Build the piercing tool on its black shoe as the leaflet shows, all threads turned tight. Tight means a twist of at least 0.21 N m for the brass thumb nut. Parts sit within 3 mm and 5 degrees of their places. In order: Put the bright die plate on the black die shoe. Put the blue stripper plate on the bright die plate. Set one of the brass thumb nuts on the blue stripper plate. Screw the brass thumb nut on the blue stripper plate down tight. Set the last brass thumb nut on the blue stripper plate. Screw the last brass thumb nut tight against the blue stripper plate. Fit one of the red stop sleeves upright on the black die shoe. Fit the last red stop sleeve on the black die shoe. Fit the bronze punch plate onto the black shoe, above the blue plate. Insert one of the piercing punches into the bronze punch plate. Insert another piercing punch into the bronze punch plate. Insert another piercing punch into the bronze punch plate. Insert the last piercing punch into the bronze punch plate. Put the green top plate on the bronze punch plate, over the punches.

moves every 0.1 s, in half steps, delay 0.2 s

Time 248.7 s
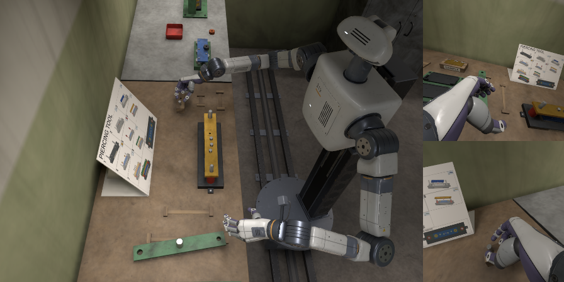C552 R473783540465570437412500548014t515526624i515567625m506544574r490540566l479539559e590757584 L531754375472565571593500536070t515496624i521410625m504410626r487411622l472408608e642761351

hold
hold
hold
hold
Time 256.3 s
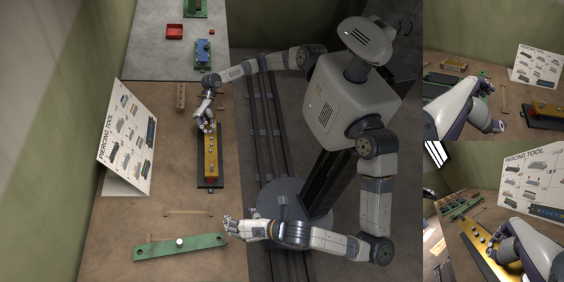C552 R507777483541563434415501448003t516534624i516557625m507545562r490543555l478541550e572756578 L532754375472565571593500536070t515496624i521410625m504410626r487411622l472408608e642761351

hold
Rt500506499i500493498
Rt500502500i500498500
Rt500498500i500502500
Rt500497500i500504500
Rt499494500i499509500m500500501r500499501l500500501
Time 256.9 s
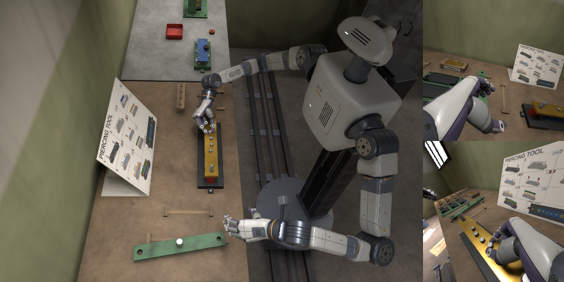C552 R507776483541563434415501448003t516533624i516557625m507545562r490543555l478541550e572756578 L532754375472565571593500536070t515496624i521410625m504410626r487411622l472408608e642761351

Rt498492500i498511500m500499505r500498504l500499503
Rt498492500i498512500m500499504r500497505l501497504
Rt497493500i498510500m500499507r500499506l500499504
R500504502m500500503l501499503
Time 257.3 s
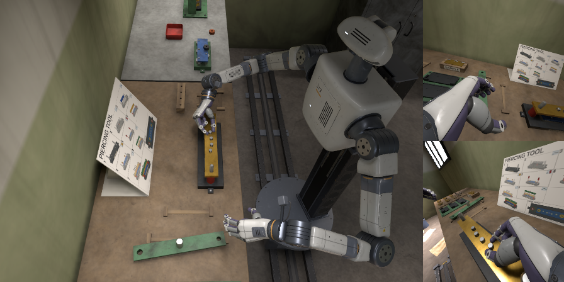C552 R507777483541563434415501448011t517528624i516562625m507545564r490542557l478541552e572756578 L532754375472565571593500536070t515496624i521410625m504410626r487411622l472408608e642761351

R497498504t498500500m500500507r500500506l501500505
R497486505t499507499i500497500m500500504r500500503
R494464509t500512498i501491499m500500501r500500499l500501500
R492450511t501513498i502488498m500500497l500500497
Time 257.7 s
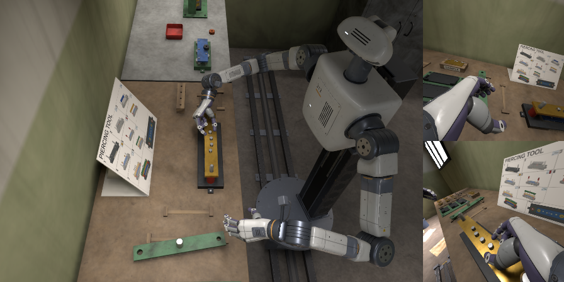C552 R507776484541563434415501448020t515523624i515570625m507544570r490540563l479539557e572756578 L532754375472565571593500536070t515496624i521410625m504410626r487411622l472408608e642761351

R494454511t500497501i500502501m499500500r499500500l501500500
R497468505t500493502i499504502m499500502r500500502l500500502
R500484502m500500502l500500502
Rm500500502r500500502l500500502
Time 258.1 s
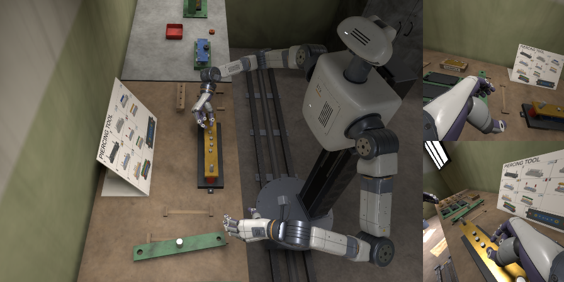C552 R505768486541563434415501448004t515534623i516562624m506544571r490540563l479539557e570753580 L531754375472565571593500536070t515496624i521410625m504410626r487411622l472408608e642761351

hold
hold
R498496510500502500500 L496502499498498500500t500502500i500498500m500498500r500498500l500498499
R497490524500506500500 L492504498496494499500
R496480550500516500500 L484506499495488497500r500498500
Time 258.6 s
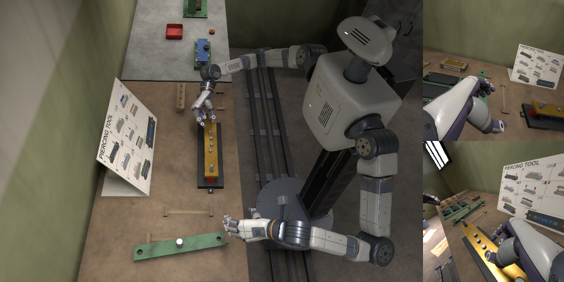C552 R505766486541563434415501448014t515526625i515567626m506543574r490540566l479539560e570752581 L531754375472565571593500536070t515496624i521410625m504410626r487410622l472408608e642761351

R495472574500524500500 L476508497491480496500
R495466595500530500500 L468512495487474493500l500501501
R493462605500532500500 L464516495485472493500
R492462609500532500500 L460516494484470490500l500501500
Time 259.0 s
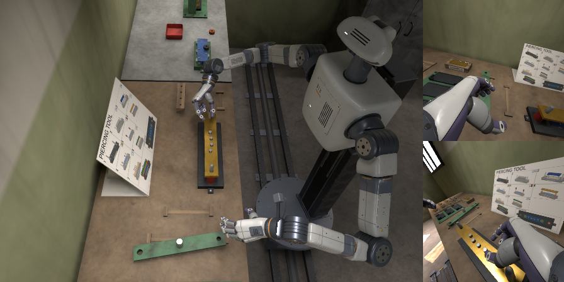C552 R504762495534563430410501457015t515526625i515567626m506543574r490540566l479539560e576746587 L528755374468568566590500544074t515498624i521409625m504409626r487408622l472406607e640761351

R492464609500532500500 L458516493484470490500
R492470609500534500500 L457516493486468489500l500499500
R492474609502534500500 L458520495486468489500
R492478609502534500500 L458520495486470489500
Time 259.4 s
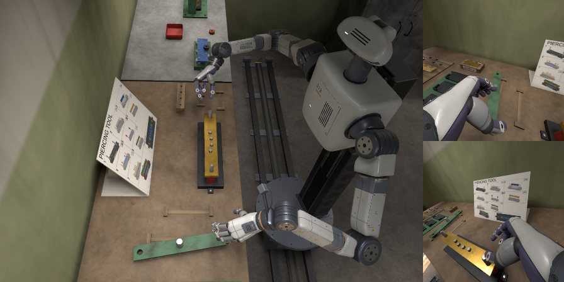C552 R501754520514563424402501482015t515526625i515567626m506543574r490540566l479539560e594738597 L519759372459578548577501564074t515498624i521409625m504409626r487408622l473408608e628763354

R491480611500536500500 L458522493486470487500
R492484609500534500500 L457522493489468485500
R492488607502534500500 L457522493489468485500
R492492598502532500500 L457524493489470485500
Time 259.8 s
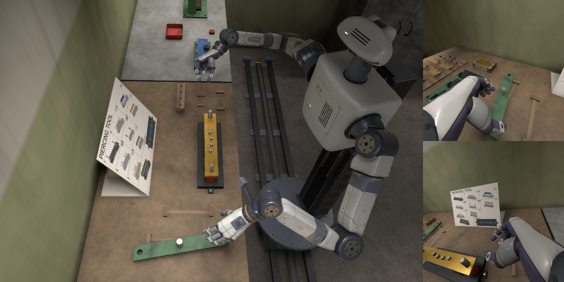C552 R499749540497564423400500505015t515526625i515567626m506543574r490540566l479539560e603741596 L511763371458584533563501578074t515498624i521409625m504409626r487408622l473407608e618765358

R493492584500528500500 L457526493489470485500
R496494558500518500500e515498499 L457526493491470484500
R497496534500510500500 L457526493493468484500
R497500514 L457528493493468484500
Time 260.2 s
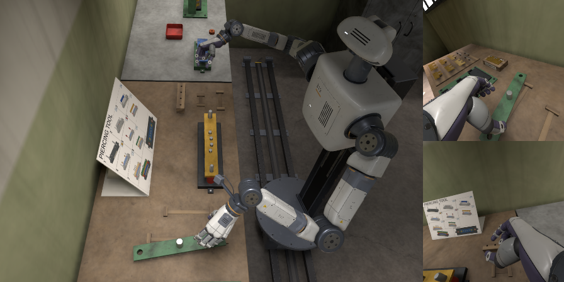C552 R497747561479564426404500527015t515526625i515567626m506543574r490540566l479539560e609744595 L502768368461591517544502590074t515498624i521409625m504409626r487408622l473407608e604764365

R499502504500502500500 L457532493493470482500
L455530493495470483500
R500500500 L455530493495470483500
L457532493495470483500
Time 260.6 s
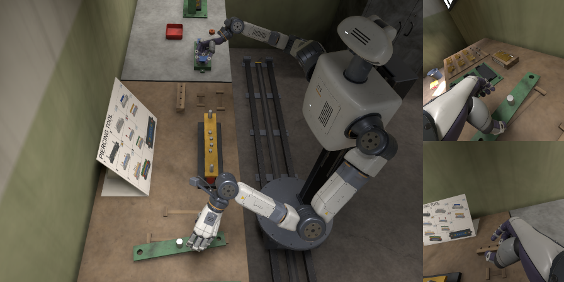C552 R497747566476564427405500531015t515526625i515567626m506543574r490540566l479539560e610743595 L493774367470595505523502597074t515498624i521409625m504409626r487408622l473407608e590761373

L460534494497472485500
L469534494499478487500
L478532496500484492500
L489524496499492496500
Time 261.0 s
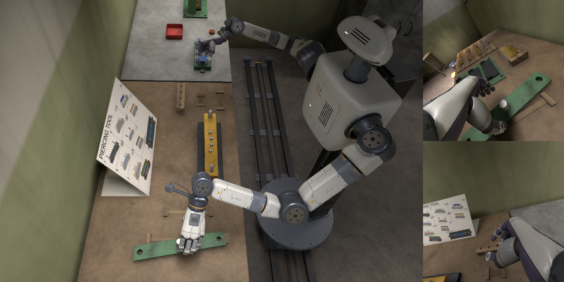C552 R497747566476564427405500532015t515526625i515567626m506543574r490540566l479539560e610743595 L484781365482598497503503600074t515498624i521409625m504409626r487408622l473407608e576752383

L496516499498496498500
L498508500
hold
hold
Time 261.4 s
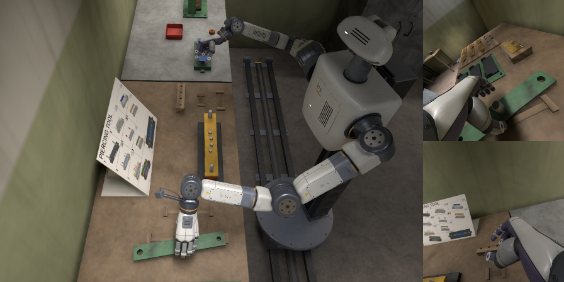C552 R497747566476564427405500531015t515526625i515567626m506543574r490540566l479539560e610743595 L482786364486599495495504600074t515498624i521409625m504409626r487408622l473407608e570748388

hold
L502508498
L502518498
L502534500
L500544500
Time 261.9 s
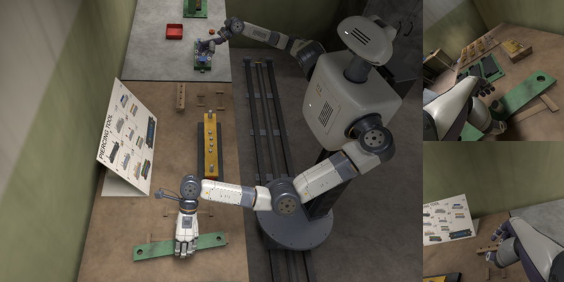C552 R497747566476564427405500531015t515526625i515567626m506543574r490540566l479539560e610743595 L481787364486599495495504600074t515498624i521409625m504409626r487408622l473407608e570748388

L500546500
L500538500
L500526502
L500516500
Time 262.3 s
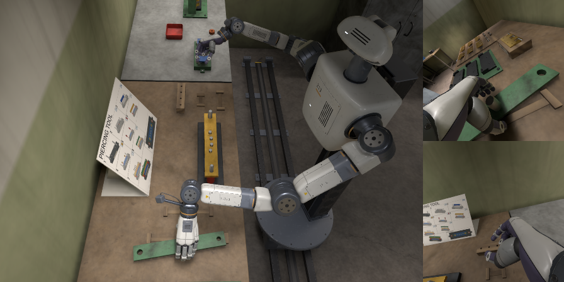C552 R497747566476564427405500531015t515526625i515567626m506543574r490540566l479539560e610743595 L482796364486599495495504600074t515498624i521409625m504409626r487408622l473407608e571750390

hold
hold
hold
L500502500t500498501i500512500m500512500r500511500l500510501
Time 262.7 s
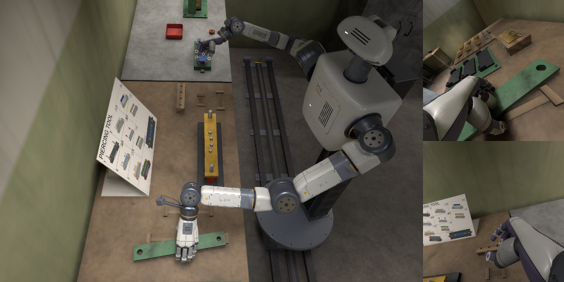C552 R497747566476564427405500531015t515526625i515567626m506543574r490540566l479539560e610743595 L482799364486599495495504600074t515498624i521409625m504409626r487408622l473407608e571750390

hold
Li500511500m500512500r500511500l500514501
Lt500501500i500512500m500513500r500512500l500513500
Lt500501500i500501500m500506500r500506500l500505500
Lt500493500i499502499m500499499
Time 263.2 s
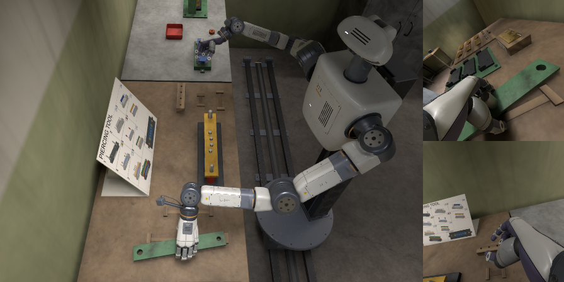C552 R497747566476564427405500531015t515526625i515567626m506543574r490540566l479539560e610743595 L482799364486599495495504600063t515498625i521419626m504420626r487419622l473418609e571750390

Lt500481500i499504499m500497499
L500500500500500500500t501471498i499511498m500501498
Lt501473498i500513498m501504499
Lt501474496i500518497m501510499r500505500l500505500
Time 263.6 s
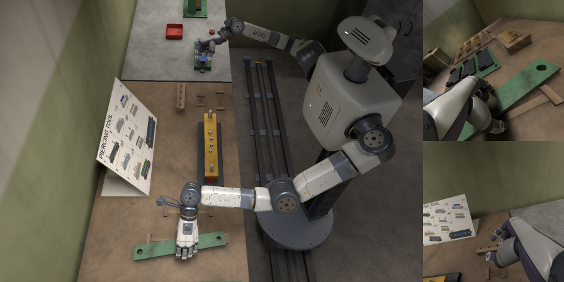C552 R497747566476564427405500531015t515526625i515567626m506543574r490540566l479539560e610743595 L482799364486599495495504600059t515496625i521421625m504424625r487425622l473423609e571750391

Lt501474495i500518497m500510499r500508500l500508500
Lt501473495i500517497m500509499r500508500l500508500
Li500517497r500505500l500505500
Lm500504499r500504499l500501500
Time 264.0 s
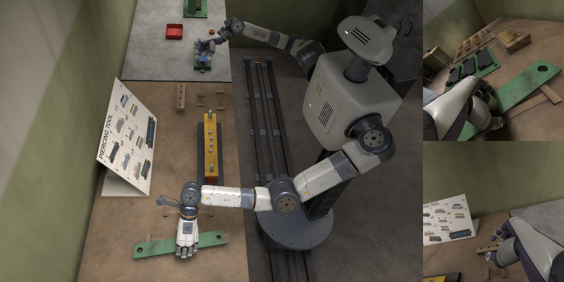C552 R497747566476564427405500531015t515526625i515567626m506543574r490540566l479539560e610743595 L482799365486599497495503600046t515488625i521425625m504429625r487429622l473427609e571750390

Lr500504499l500501500
hold
hold
L501498496
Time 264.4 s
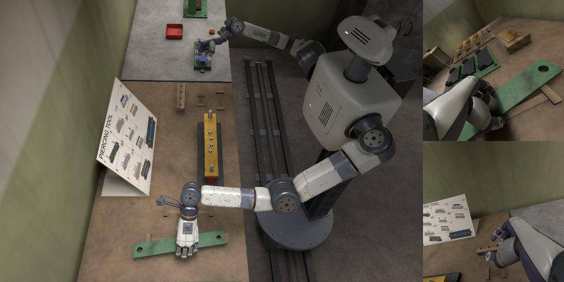C552 R497747566476564427405500531015t515526625i515567626m506543574r490540566l479539560e610743595 L482799364486599497495502600044t516488624i521427625m504432625r487433622l473430609e571750390

L501492496
L499484496
L499472496
L499460496
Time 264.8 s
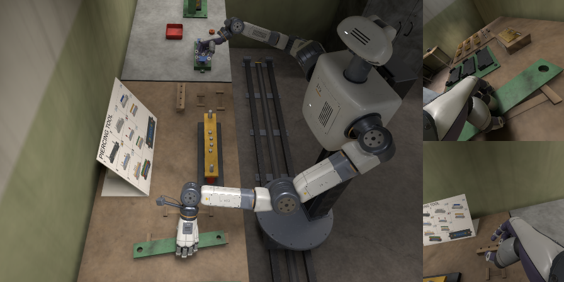C552 R497747566476564427405500531015t515526625i515567626m506543574r490540566l479539560e610743595 L482799364486599497495502600044t516488625i521427625m504432625r487433622l473430609e571750390

L499454496
L500460498
L502476500t501474494i499518496m500508498r501504499
hold
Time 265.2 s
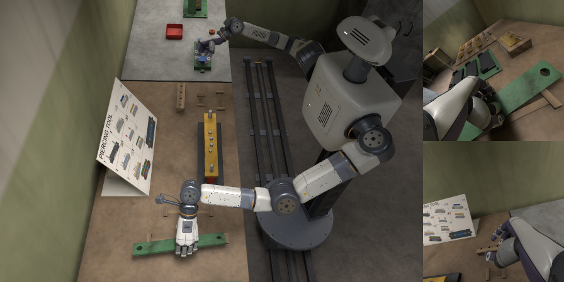C552 R497746565476564427405500531015t515526625i515567626m506543574r490540566l479539560e610743595 L482794364487599496495503600036t516482624i521429625m504433625r487434622l473431609e571750389

hold
hold
hold
L502488502
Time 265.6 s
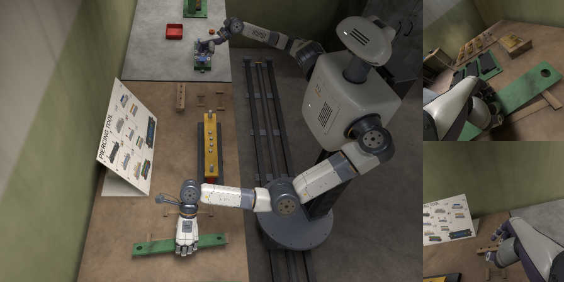C552 R496747565476564427405500531015t515526625i515567626m506543574r490540566l479539560e610743595 L481794363487599495495504600035t515482624i521429626m503434625r488434622l473431609e571750389

L502492502
L501500504
L503506505500500502500
L503508505
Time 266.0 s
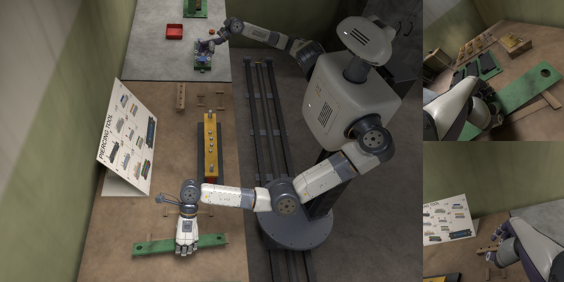C552 R496747565476564427405500531015t515526625i515567626m506543574r490540566l479539560e610743595 L481794364486599495495504600035t515482624i521429626m503434625r488434622l473431609e571750390

L503514505t503476495i500519495m501506498r500505498l500502500
L503516505t502478495
L501514504t502482496i500517495m501502499r500503499
L502508502t500486497i500515496l500504500
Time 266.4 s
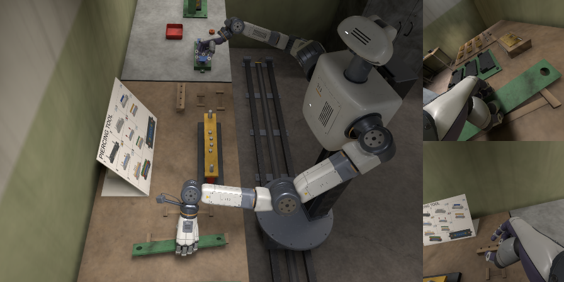C552 R497746566476564427405500531015t515526625i515567626m506543574r490540566l479539560e610743595 L482796364485599495495504600029t517478623i521430626m504438624r488437621l472429609e571750390

Lt500487498m500500501r500500501
Lt500485497i499517495l501504499
Lt500484497i499518495m500501500r500501500l501504499
Lt500488498i499513497
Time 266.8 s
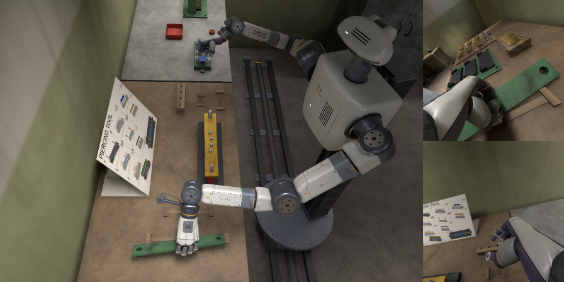C552 R497747566476564427405500531015t515526625i515567626m506543574r490540566l479539560e610743595 L481796364485599495495504600027t517477623i521431625m504438624r488438621l472430609e571751390

Lt500496500i500504500m500500499l500501500
Lt500501500i501498500m500498500r500498500l500498501
Lt500503500i501497500m500496500r500496500l500496500
Lt500505500i500496500m500494501r500494500l500495500
Lt499519501i500484500m500482502r500481501l499481499
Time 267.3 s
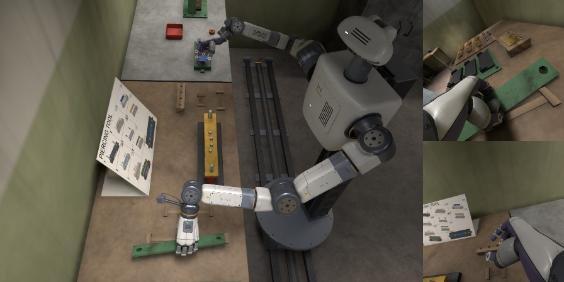C552 R497747566476564427405500531015t515526625i515567626m506543574r490540566l479539560e610743595 L482796364485599495495504600031t517478623i521427625m504437624r488436621l472428610e571751390

Lt498526500i500478499m500476501r500475501l500480498
Lt498519500i500480498l501488499
Lt499504500i499488498m500487499r500487499
Li499499500m500495499r500494499l500499500
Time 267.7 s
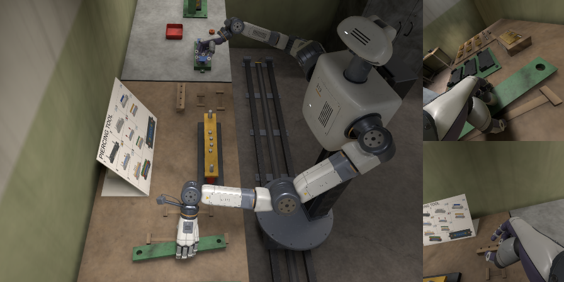C552 R497747565476564427405500531015t515526625i515567626m506543574r490540566l479539560e610743595 L482798364486599495495504600079t516502624i521405625m504411626r487411622l472408608e571751390

L500496502t500496501i500506502
L500494500i500507501r500501500l500498499e500496492
L500488498i500505501m500501500
L500474500i500505500m500503500
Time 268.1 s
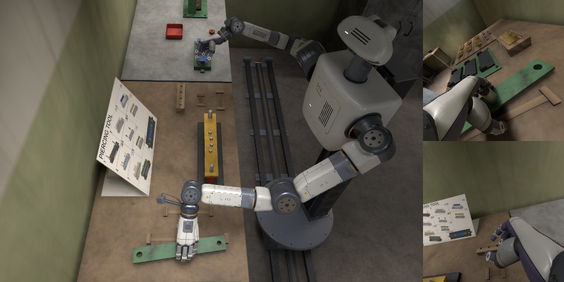C552 R497747566476564427405500531015t515526625i515567626m506543574r490540566l479539560e610743595 L482797365486599495495504600079t515499624i521404625m504405625r487406621l472407608e571751390

L500460500
L500454500
L500456500i500499500
L500468500
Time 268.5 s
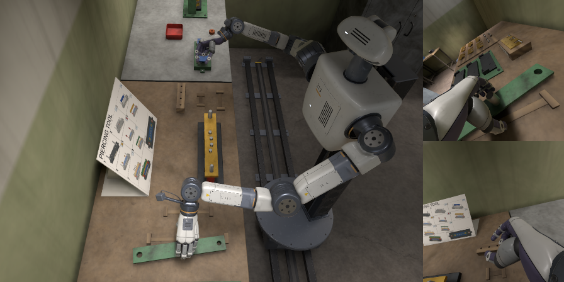C552 R497747566476564427405500531015t515526625i515567626m506543574r490540566l479539560e610744595 L482790365486599495495504600074t515498625i521410625m504408625r487408621l473409609e571749388

L500480498
L500492500
hold
hold
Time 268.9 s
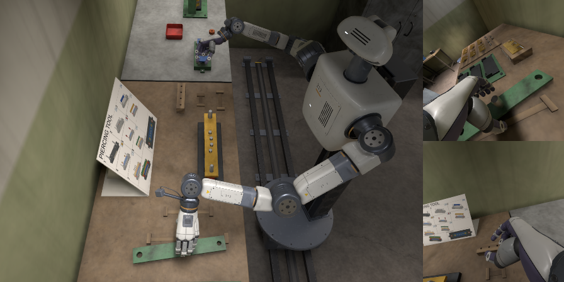C552 R497747566476564427405500531015t515526625i515567626m506543574r490540566l479539560e610744595 L482785364485599495495504600075t515498625i521409625m504408625r487408621l473409609e570748387

hold
hold
hold
hold
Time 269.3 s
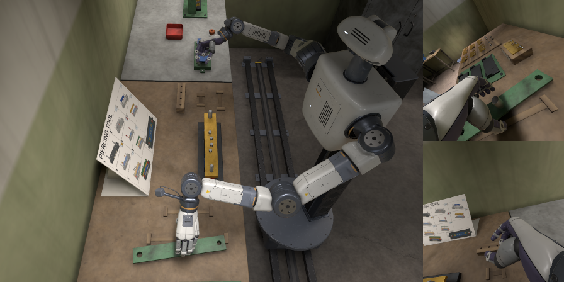C552 R497747566476564427405500531015t515526625i515567626m506543574r490540566l479539560e610744595 L482785365486599495495504600075t515498625i521409625m504408625r487408621l473409609e570748387

hold
hold
hold
L501498496502500500500
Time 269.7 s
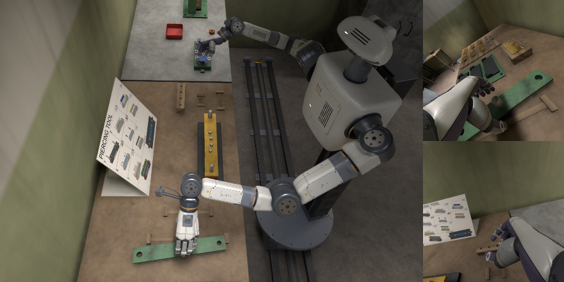C552 R497747566476564427405500531015t515526625i515567626m506543574r490540566l479539560e610744595 L482785365486599495495504600075t515498625i521409625m504408625r487408621l473409609e570748387

L501496494
L500496488506502501500
L499498484508504500500
L500504482508502500500
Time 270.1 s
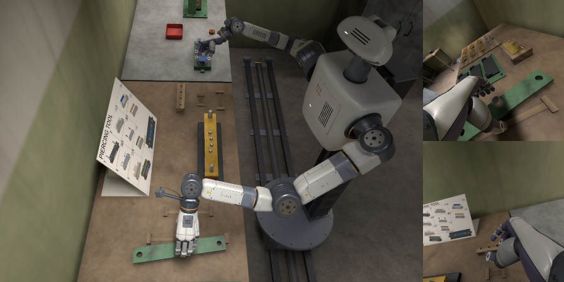C552 R497747566476564427405500531015t515526625i515567626m506543574r490540566l479539560e610744595 L482784364485599496495503600075t515498625i521409625m504408625r487408621l473409609e571748387

L501512486506502499500
L502514492
L501510496
L500506500
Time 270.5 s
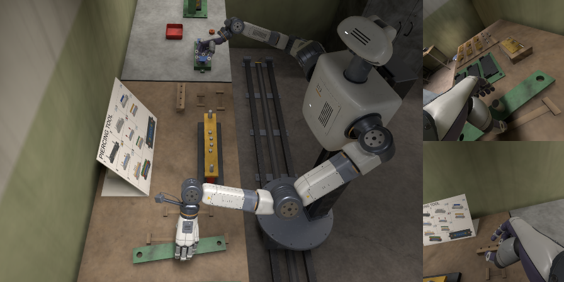C552 R497747566476564427405500531015t515526625i515567626m506543574r490540566l479539560e610744595 L482786361486599502497498600075t515498625i521409625m504408625r487408621l473409609e571748385

hold
hold
hold
hold
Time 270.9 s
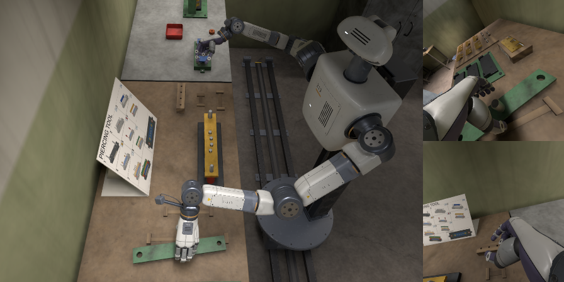C552 R497747566476564427405500531015t515526625i515567626m506543574r490540566l479539560e610744595 L482787361486599502497498600075t515498625i521409625m504408625r487408621l473409609e571748385

hold
hold
hold
L500504500
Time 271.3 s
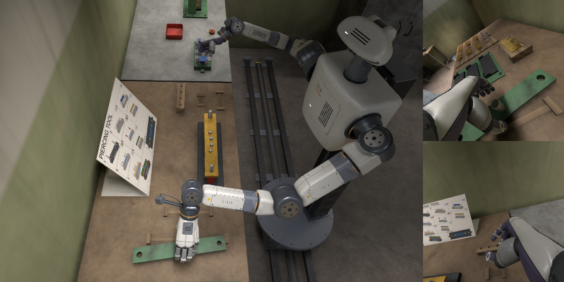C552 R497747566476564427405500531015t515526625i515567626m506543574r490540566l479539560e610744595 L482787361486599502497498600075t515498625i521409625m504408625r487408621l473409609e571748385

L500510502
L500522502498500500500
L498532502
L500538502498500500500
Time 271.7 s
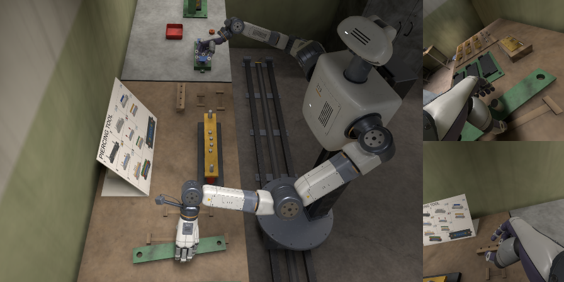C552 R497747566476564427405500531015t515526625i515567626m506543574r490540566l479539560e610744595 L482788361486599502497498600075t515498625i521409625m504408625r487408621l473409609e571748385

L500538500
L500534500
L500526500
L500516502
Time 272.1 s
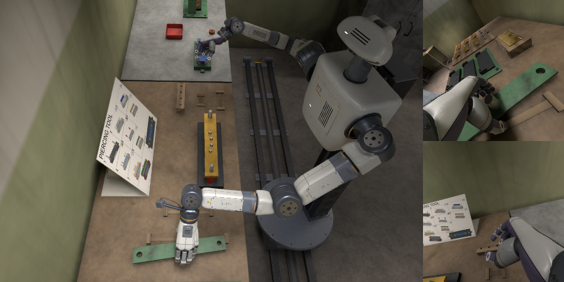C552 R497747566476564427405500531015t515526625i515567626m506543574r490540566l479539560e610744595 L482796361486599501497499600075t515498625i521409625m504408625r487408621l473409609e572750387

L500510500
hold
hold
Lt500499500
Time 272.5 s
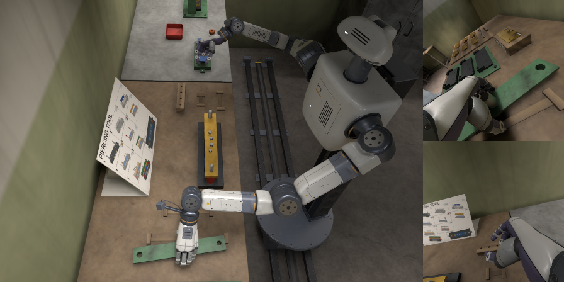C552 R497747566476564427405500531015t515526625i515567626m506543574r490540566l479539560e610743595 L482799361486599501497499600075t515498625i521409625m504408625r487408621l473409609e572750388

hold
Lt500498500i500503500m500503501r500503500l499502500
L500502500t500488500i500513500m500512501r500512500l499512501
Lm500512500r500512500
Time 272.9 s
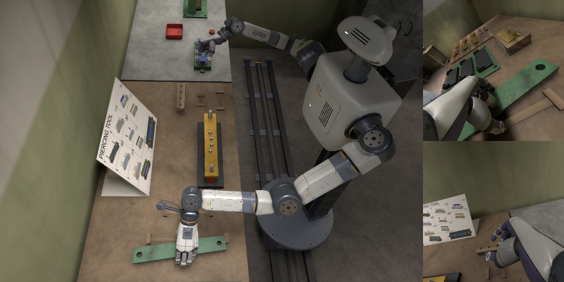C552 R497747566476564427405500531015t515526625i515567626m506543574r490540566l479539560e610744595 L482799361486599501497499600075t515498624i521409625m504408625r487408621l473410609e572750388

Lt500489500i500512500m500512500r500512500
Lt500489500i500499500m500512500r500512500l500507499
Lt500489500m500512500r500511500l500508499
Lt500489500m500500499r500505500l500503500
